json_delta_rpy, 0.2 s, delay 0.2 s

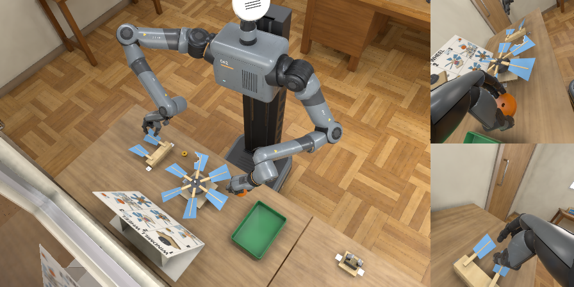R 414 -330 173, 36 -11 -93, 14 -98 16, 12, tips 17 27 124, 25 66 125, 6 44 75, -13 40 67. L 443 166 107, 1 -1 -100, -45 89 -1, 49, tips 17 -13 124, 26 -78 125, 6 -79 125, -14 -42 56. Base. Camera 948 499 1397, -42 -36 -83, -52 85 -10

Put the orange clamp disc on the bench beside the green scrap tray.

{"left": {"position": {"x": -0.5, "y": -0.4, "z": -26.5}, "rotation": {"roll": 0.1, "pitch": 0.0, "yaw": -1.6}, "grip": 0.36}}
